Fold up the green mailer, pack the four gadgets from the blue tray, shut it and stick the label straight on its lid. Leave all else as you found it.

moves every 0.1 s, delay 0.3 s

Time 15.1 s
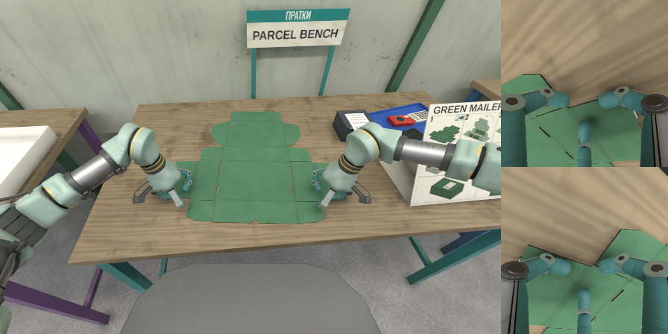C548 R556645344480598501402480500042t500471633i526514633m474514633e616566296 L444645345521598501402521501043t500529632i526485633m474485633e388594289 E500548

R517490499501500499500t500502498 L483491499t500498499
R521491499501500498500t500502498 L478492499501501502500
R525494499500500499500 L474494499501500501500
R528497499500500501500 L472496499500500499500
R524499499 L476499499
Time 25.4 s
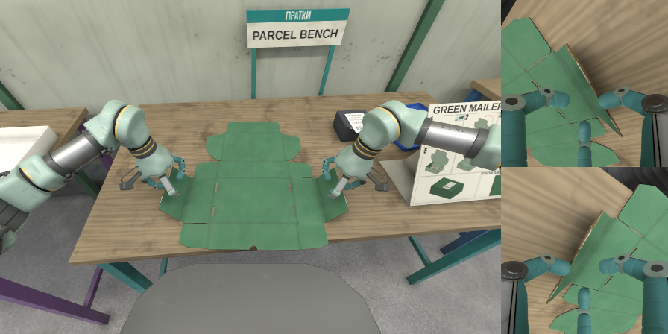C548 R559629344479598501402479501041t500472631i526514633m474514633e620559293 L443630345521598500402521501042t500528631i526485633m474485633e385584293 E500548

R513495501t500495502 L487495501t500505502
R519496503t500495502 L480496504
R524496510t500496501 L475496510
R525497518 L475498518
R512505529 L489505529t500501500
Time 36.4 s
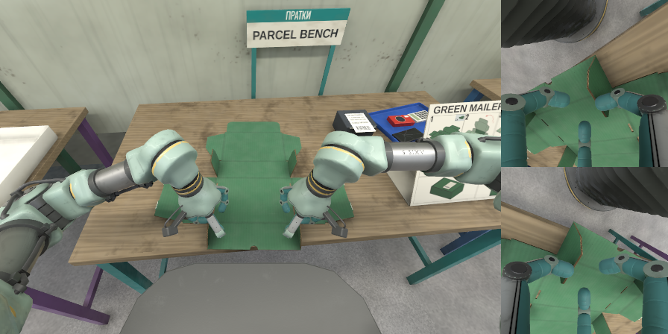C548 R526626314477597500403477501039t500476630i526514633m474514633e608563303 L477626315523597500403523501039t500524630i526485633m474485633e399592300 E500548

R476526499501500518500e504537485 L524526498500500483500
R481529499501500516500e505537483 L519528498500500484500
R488522499501500511500 L512522498
R495511499500500505500t500500499 L505511499t500500499
R508491499500500496500t500501499 L492491500501499504500t500499499
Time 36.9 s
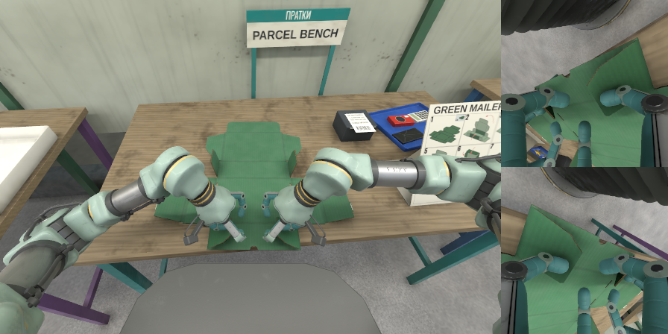C548 R512634314456590500410456501044t500469634i526514633m474514633e606575302 L491634314544590499410544501044t500532635i526485633m474485633e404605293 E500548

R521474499500500487500 L478475500501500513500t500499499
R535468499500500479500t500501499 L464468500501500521500t500499499
R545468499500500475500t500501499 L454469499500500525500t500499499
R548469498500500478500 L451469499500500521500
R546468498500500484500t500501500 L453468499500500516500
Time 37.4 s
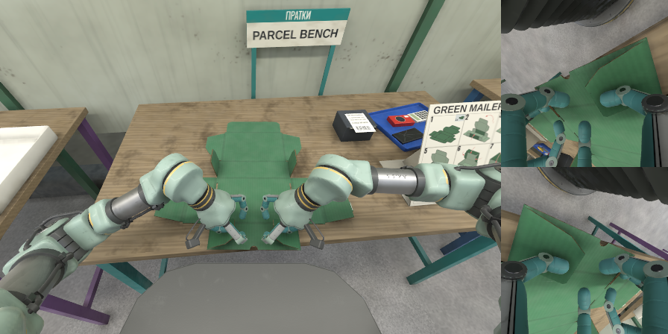C548 R512636314454589500411454500044t500469633i526514633m474514633e607578300 L491635314546589500411546501044t500531633i526485633m474485633e403608290 E500548

R534475498 L466474499
R520484498 L480484498
hold
hold
hold
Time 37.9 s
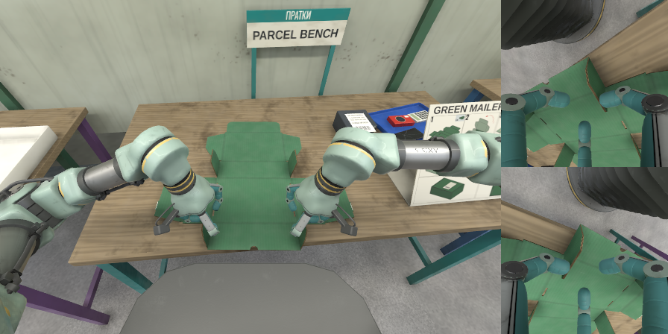C548 R530623314478598500402478500043t500470633i526514633m474514633e611562301 L473623314522598500402522501043t500530633i526485633m474485633e396590299 E500548

hold
hold
Lt500505505i505497505m495497505
Lt500517512i519489514m481489514
Lt500536514i530482514m470482514
Lt500543508i535480508m465480508
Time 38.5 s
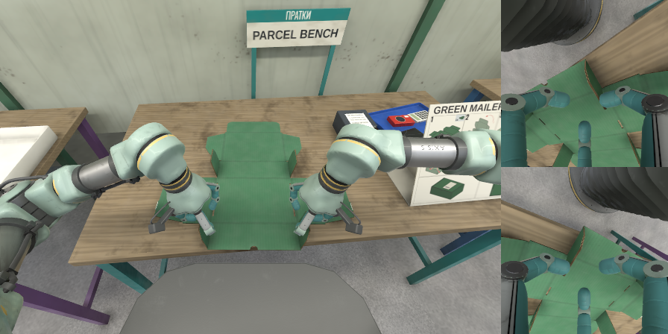C548 R531623314479598500402479500043t500471633i526514633m474514633e612560300 L472623314521598500402521501043t500530633i526485633m474485633e395588298 E500548

Lt500532502
Lt500517498i516491498m484491498
hold
hold
hold
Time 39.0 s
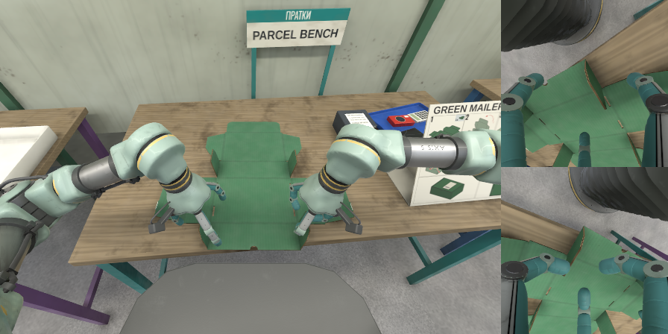C548 R531623314479598500402479500043t500471633i526514633m474514633e612560300 L472623314521598500402521501125t500572648i560465649m440465649e395588299 E500548

R503499494499499503500 L506502508502511502500t500492501i495503500m505503500
R507498489498499507500 L513506516504523503500t500485500i490506500m511506500
R510497484497497512500e527507473 L518510523506534504500t500488500i490506500
R512497482496496516500e531509466 L521511525507538505500t500492499i491505499m509505499
R510498480496495519500e534510461 L521512526507540505500t500495500i490505500m510505500
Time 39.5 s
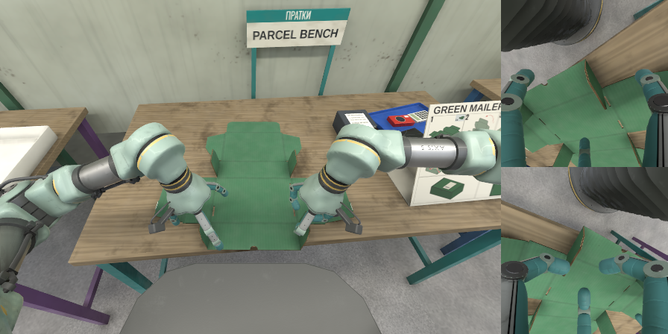C548 R531623314478598500402478500043t500471633i526514633m474514633e613560300 L472623315521598500402521502142t500580647i569460647m431460647e395588299 E500548

R508499479495494522500 L520511526507540505500t500496500i490505500m510506500
R504499480496494524500 L519511526506539504500t500495500i490506500m510506500
R501499481496493526500 L517511525506538504500t500494500i496502500m504502500
R498500482496493528500 L516511524505537504500t500492500i496502500m504502500
R494501483497493529500 L514510522505536504500t500497500i499501500m501501500
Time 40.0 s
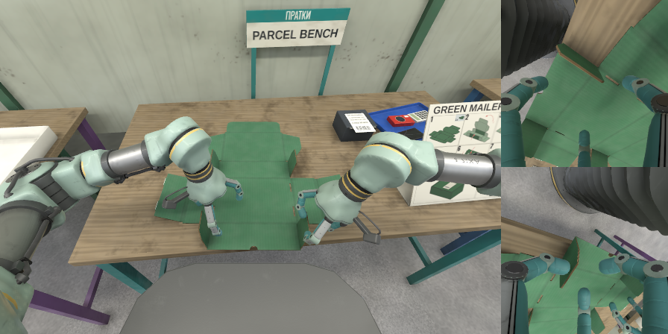C548 R534622308463593494407462497043t500471633i526514633m474514633e624564287 L478627323515599499411514544111t500565647i554469647m446469647e404583307 E500548

R491502483497494530500 L513510521504535504500t500497500i490506499m510506499
R487504484498494531500 L511510520503534504500t500499500i499501500m501501500
R483506483498495533500 L510510520503533504500i498501500m501501500
R480507484499495532500 L509510519502533504500t500497500i503498500m496498500
R484505488499497524500 L508510519502533503500
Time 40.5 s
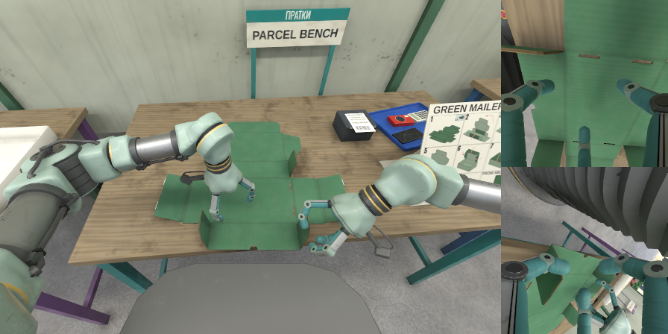C548 R533622300431571484429430492043t500471633i526514633m474514633e632570272 L485632334509600499446505584091t500557647i545474647m455474646e413577313 E500548

L506510518502533503500i502499500
L503507513502525502500
hold
R498499498
hold
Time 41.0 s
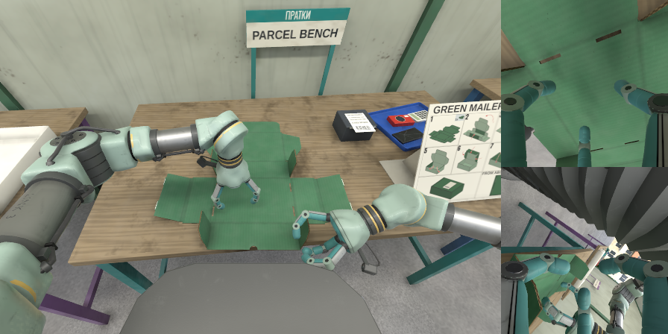C548 R526623295412542478459409491043t500471633i526514633m474514633e632580266 L488636341504600499487501599089t500553647i545474646m454474646e420573317 E500548

hold
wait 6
R497501500 L498508499
R495503501 L498515499
R494505503 L498520499
R493505504 L499518499
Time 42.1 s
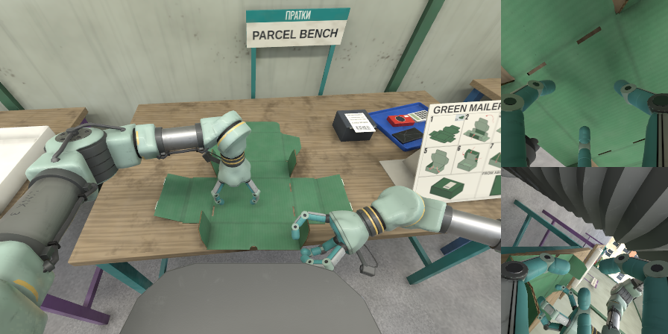C548 R526624295411540478461409491043t500471633i526514633m474514633e632581266 L489637343502600500500500600090t500553647i545474646m454474646e422572317 E500548

R494505504 L499515499
R494504505 L499513498
R496503507
R497500509 Li500500502
R498496511500501500500
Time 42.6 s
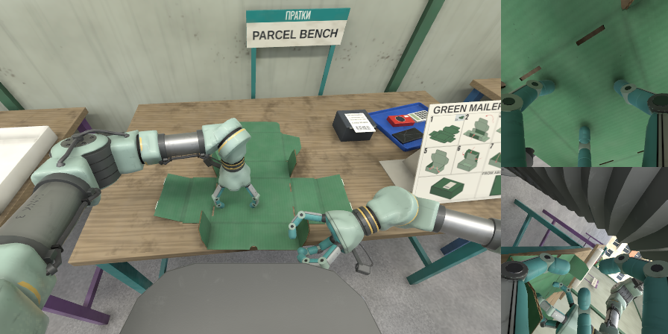C548 R525625296411540478461409491043t500471633i526514633m474514633e631583268 L489642343502600500500500600090t500553647i546473646m454474646e423575317 E500548

R498491512 Li500500503m500500501
R499487512
R499484512500501500500 Lm500500501
R499483513500502500500 L498512498
R499483515
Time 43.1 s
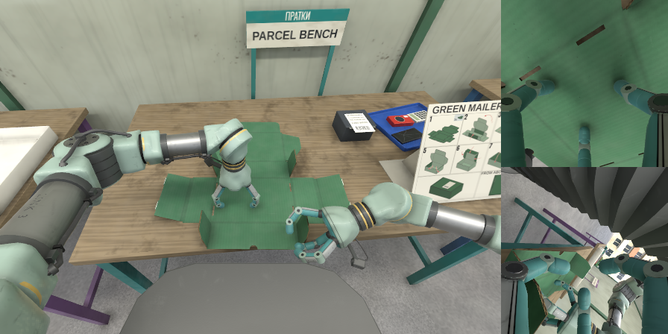C548 R523626300411540479461408491043t500471633i526514633m474514633e629584271 L489643344501600500500500600090t500553646i546473645m454473646e424575318 E500548

R499483516501502500500 Lt500499500i499500503
R499484518501502500500
R499485520501504500500
R499486522501506500500
R499488524501508500500
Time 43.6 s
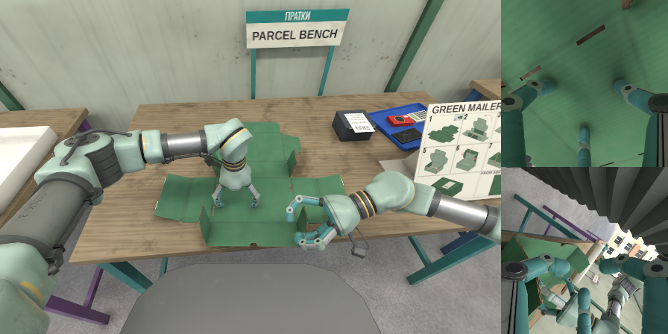C548 R523621304411540480461408492043t500471633i526514633m474514633e629582273 L489643344501600499500501600090t500553646i546474646m454474646e424575318 E500548

R499489525501508500500t500499500 Lm500498501
R499491526501509500500 Li499499503
R499492528501509500500
R499495529501509500500
R499497530501509500500
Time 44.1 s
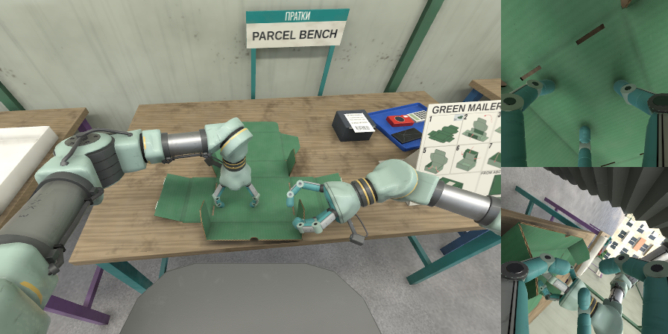C548 R523615312409540487460408495042t500471632i526514633m474514633e628580275 L489643344500600499500501600090t500553646i546474646m454474646e424575318 E500548

R499499530501507500500
R499502531501506500500t500498501 Lm499497500
R499505531
R500507530t500497501
R500502521
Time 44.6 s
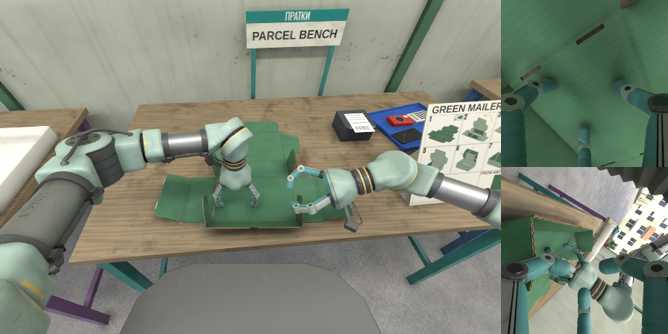C548 R523613322408540497460408499042t500472632i526514633m474514633e627580277 L489643344500600499500501600089t500553646i546474647m454474647e424575318 E500548

R501496513 Li499499502
R502490510t500497501 Lm499497501
R502487514 Lt500501500
R502485520
R503485528500500499500
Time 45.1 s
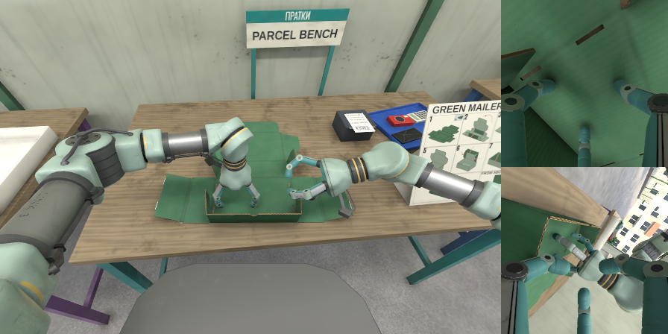C548 R524614332408540501460408501043t500471632i526514633m474514633e624581281 L489643344500600499500501600090t500552646i546473647m454474647e424575318 E500548

R509486545501503498500
R516489561502507497500t500501500
R520494575502510496500 Lm499496500
R521498580502512496500t500502500
R517504579502513497500 Li499499501
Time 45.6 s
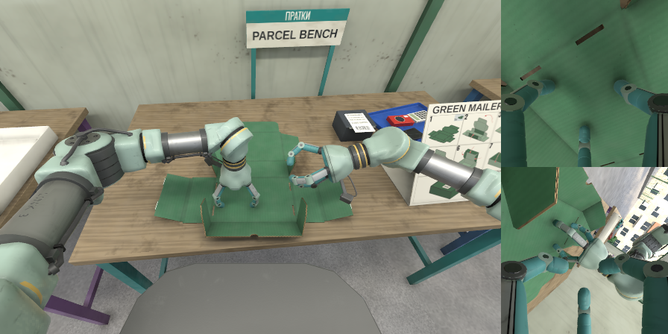C548 R525609339408540501460408500044t500469633i526514633m474514633e622579285 L489643344500600499500501600090t500553646i546473647m454474647e424575318 E500548

R512509575502513498500
R505515567501513499500
R498520559501512500500
R491526549500512501500 L498512497501501498500i499500502
R485530540500511502500 Lm499498500
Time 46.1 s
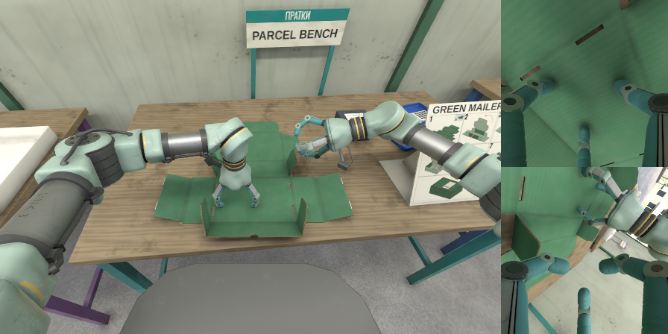C548 R533609370411544515456410504043t500471633i526514633m474514633e612577296 L489643344500600499500501600091t500553646i546473646m454473647e424575318 E500548

R479535530499510503500
R475536522498509504500
R479528512
R487516506499504502500
Lt500500501
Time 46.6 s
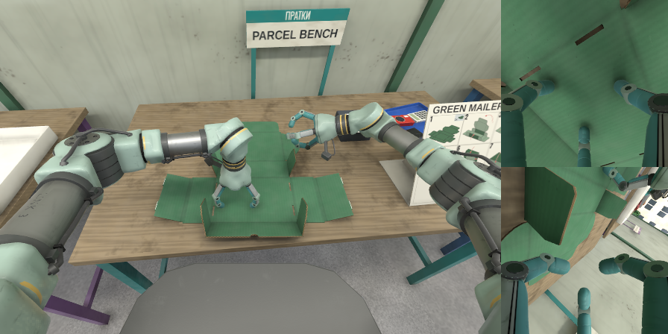C548 R531617388414543526458410510043t500471633i526514633m474514633e597582305 L489643344500600499500501600091t500553646i546473646m454473646e424575318 E500548

R498501500 Li499501503
hold
hold
Lt500499500m500499501
hold
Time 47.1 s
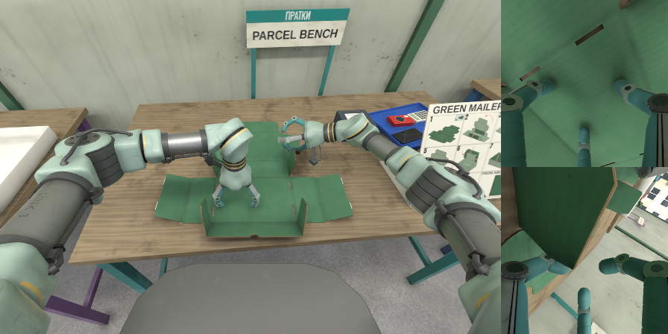C548 R526625393414540532462408514043t500471633i526514633m474514633e591587307 L489643344500600499500501600091t500553647i546473646m454473646e424575318 E500548

hold
R498499500
Lm500500501
hold
Lt500499499i499501501m501501500
Lt500496500i494504500m505504500
Lt500494499i492505499m508505499
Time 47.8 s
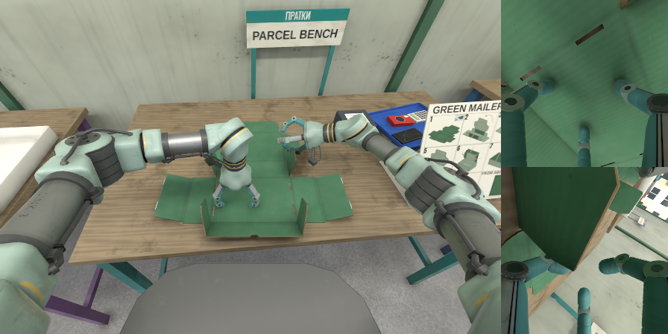C548 R525626393414540532462408514043t500471633i526514633m474514633e590587307 L489643344500600499500501600091t500553647i546473647m454473647e424574318 E500548

Lt500495500i493504500m506504500
R498500498 Lt500497500i496502501m504503500
R497501495 Li497502501m502501500
R497502492 Lt500499500
R497502491 Li498501501m501501500
R497500490 Lm501500501
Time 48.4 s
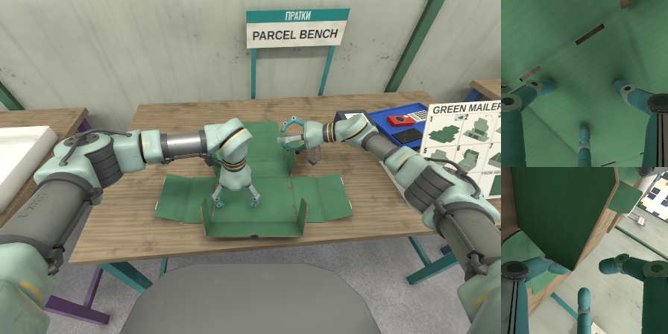C548 R525626393414540532462408514043t500471633i526514633m474514633e590587307 L489643344501600499501501600088t500552646i546473645m455474646e424575318 E500548

R497495489501499499500 Lt500500501m500500501
R498490487502497499500
R498486486502496499500 Li499501502
R498484485502495499500t500500499
R498484484502495499500 Lt500501500
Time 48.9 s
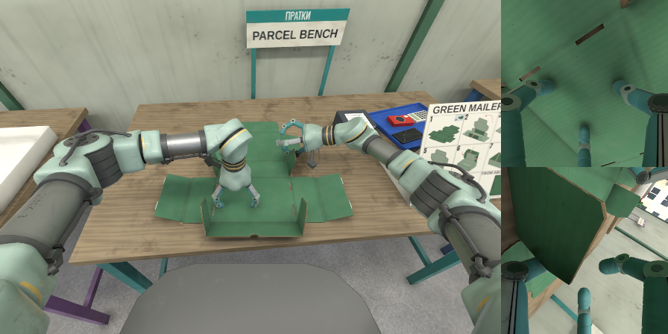C548 R524626391414540532462408514043t500471633i526514633m474514633e593588305 L489643344501600500500500600089t500552646i546473645m455474646e424575318 E500548

R498484483502494499500
R498485481502493499500t500499500
R498486480502492499500
R498488478503491499500
R498490477504489499500 L498512498
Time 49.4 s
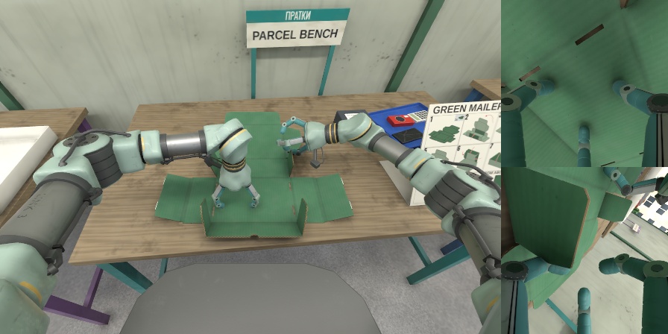C548 R524621385413540528460409508042t500471632i526514633m474514633e598585303 L489643344501600500501500600089t500552646i546473645m455474646e424575317 E500548

R497491476505488499500
R498492475506487499500
R498494474508486499500
R499495474509485499500
R499496473509485499500
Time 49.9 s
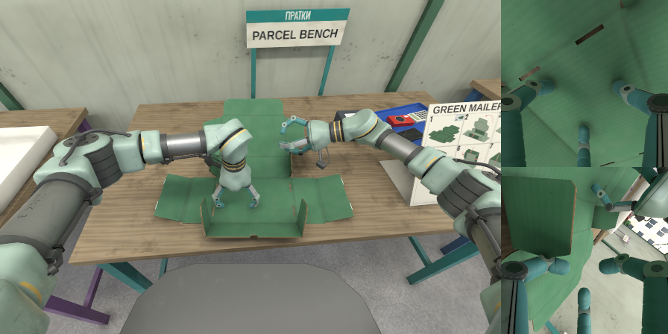C548 R523616378411540520458409497042t500471632i526514633m474514633e602583301 L489643344501600500501500600089t500551646i547473645m456473646e424575317 E500548

R499497473510485499500
R500498472510486499500
R500500472511487499500t500498501
R500502471511489499500
R500504471512491500500
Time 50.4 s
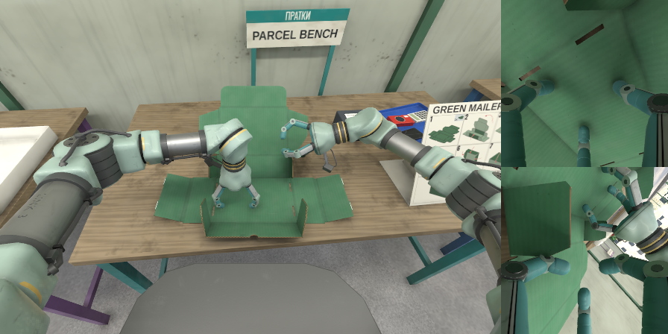C548 R523614370409540509459411480042t500471632i526514633m474514633e605582300 L489643344501600500501500600089t500552646i547473645m456473646e424575318 E500548

R500506470514492500500
R500507470515492500500
R500509470516492500500
R500511471517492500500
R501513471517492500500
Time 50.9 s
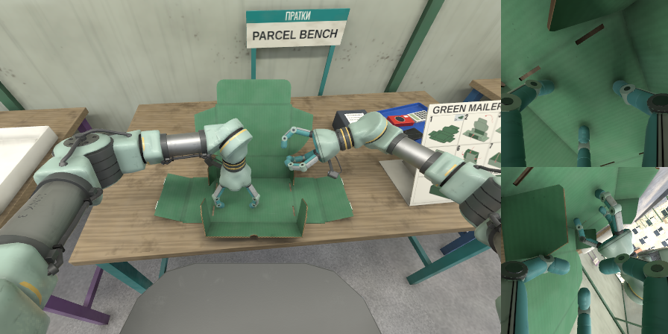C548 R524614359409541501463417458043t500470633i526514633m474514633e610583296 L489643344501600500501500600089t500552646i547473645m456473646e424575318 E500548

R501513475515493500500
R500512483
R498510490
R497510495
R497510496
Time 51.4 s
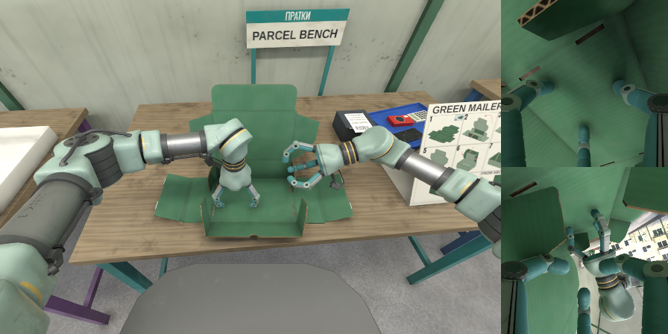C548 R524617348409541501468430437043t500470633i526514633m474514633e616586289 L489643344501600500501500600089t500552646i547473645m456473646e424575318 E500548

R497510497t500498501
R497511498
R498511498t500495502
R498512498t500494502
hold
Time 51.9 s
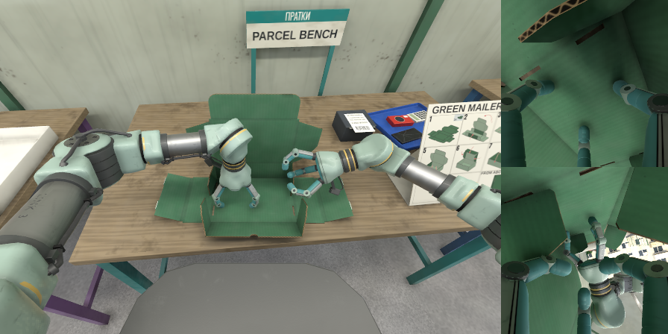C548 R524620345409541501469433433041t500473632i526514633m474514633e616588287 L489643344501600500501500600089t500552646i547473645m456474646e424575318 E500548

Rt500491503
Rt500490503
R498510498t500489504
Rt500488504
Rt500487504
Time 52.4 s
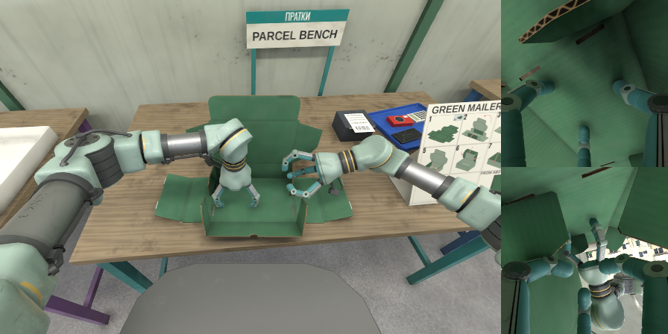C548 R524621346409541502469434431040t500475631i526514633m474514633e616588287 L489643345501600500501500600089t500552646i547474645m456474646e424575318 E500548

Rt500487504 L498508499t500493500i490505501m508505500
Rt500486504 L498502499t500484498i479512498m519511497
Rt500486504 L498492499t500475496i468518494m530518493
Rt500485504 L499480499t500473494i464520490m530518490
L503470493501496497500t500476493i473516489m524514490
Rt500484504 L508468481502489496500t500507504i512493506m487493506e492495499
L514473466503481494500
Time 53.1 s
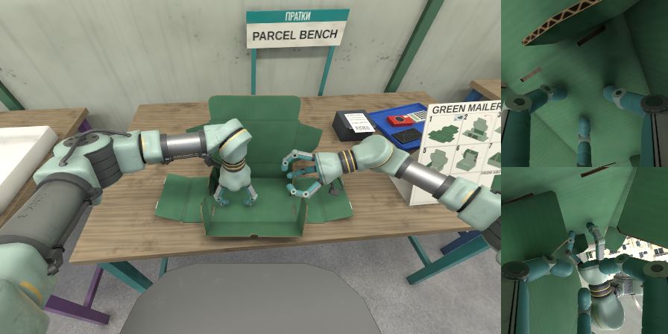C548 R524620346409541502469434431040t500474631i526514633m474514633e617588287 L489643344501600500501500600054t500538645i531482644m472484644e424575318 E500548

L512482469502482495500
L508489479501487496500
Lt500501500
L501498498500498499500t500500499
hold
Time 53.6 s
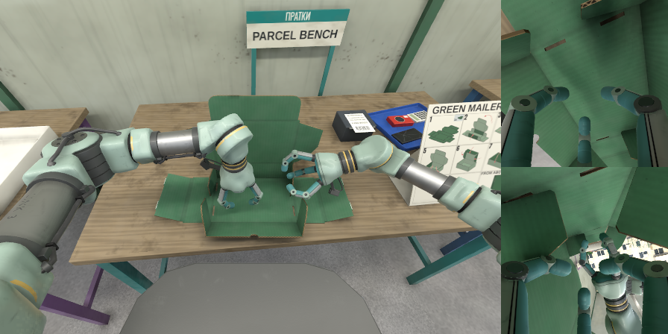C548 R524620345409541502468434431041t500473631i526514633m474514633e617588287 L492633336507600503485498599052t500535647i529483646m471483646e421574318 E500548

Lt500501500
R499499500500500500500t500485504
hold
hold
hold
Rt500493502
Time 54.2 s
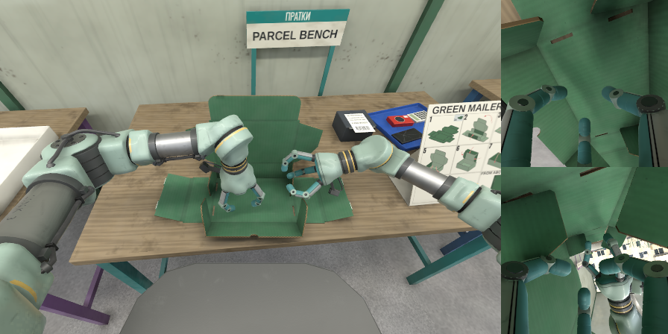C548 R524620345409541502468434431041t500473631i526514633m474514633e617588287 L493632335508600504481498598055t500535646i531482646m469483646e420575317 E500548

hold
Rt500496501 L504495489501494498500
Rt500497501 L510490476502486496500
Rt500498501 L517485461503477493500
R500503499t500499501 L521484452503472491500
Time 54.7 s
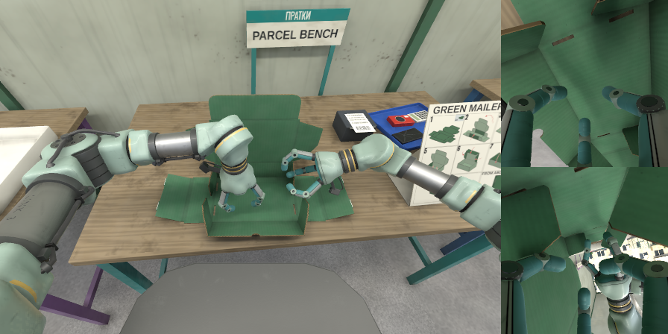C548 R524619344409542503468435431047t500465634i526514633m474514633e617587286 L493632334508600503481498598055t500536647i531482646m469483646e420574316 E500548

Rt500499501 L523486451503469489500e510517497
Rt500500501 L523491453503469488500e512513499
L523499460503469487500e512510500
Rt500500501 L522508467503470486500e512511499
Rt500500501 L517519477503477488500e508511498
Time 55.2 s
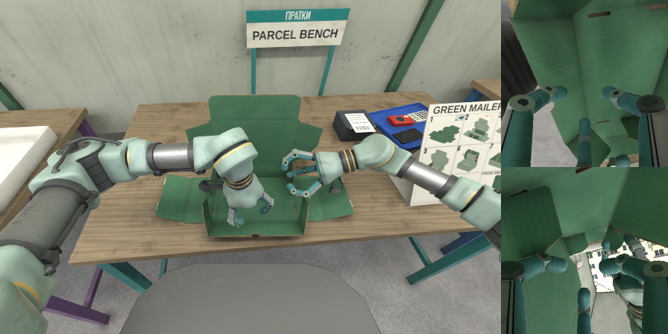C548 R524620345409542503468435431045t500467634i526514633m474514633e617587285 L499628322514599510456497590055t500536647i531482646m469483646e421579315 E500548

Rt500501500 L511527489e502510497
L504527501501493496500e497508497
L501522510e495506497
L499513511
L499506508
